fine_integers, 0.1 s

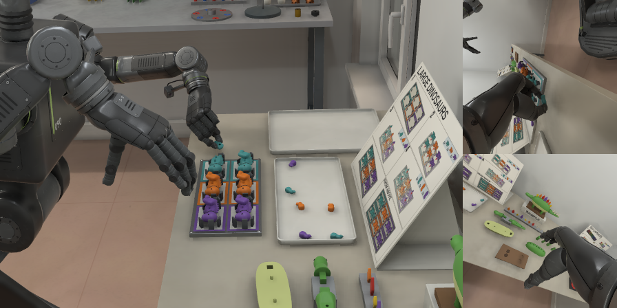R 355 -397 334, 0 0 -100, 100 0 0, 96, tips 15 -12 123, 21 106 124, 4 106 125, -13 107 122, -28 104 102. L 335 330 35, 59 -17 -79, 28 96 0, 5, tips 15 -33 124, 15 -62 125, 7 -45 62, -11 -42 56, -22 -42 51. Base. Camera 599 -1266 827, -12 88 -46, 99 12 -4
35500,-39711,33433,-22201,-22206,-21,9600,1496,-1203,12307,2111,10565,12424,396,10633,12532,-1254,10668,12163,-2814,10436,10223,33527,33028,3531,3460,24644,-1226,512,1540,-3305,12430,1549,-6153,12537,682,-4479,6246,-1052,-4241,5597,-2201,-4158,5086,0,0,0

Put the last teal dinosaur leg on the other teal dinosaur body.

35496,-39717,33425,-22185,-22194,-27,9600,1492,-1200,12307,2112,10562,12425,393,10631,12533,-1256,10665,12164,-2816,10434,10224,33546,34350,3516,4521,26925,-929,0,1653,-4349,12110,1726,-5063,12179,676,-4497,6313,-1026,-4229,5602,-2162,-4158,5091,3,2,0
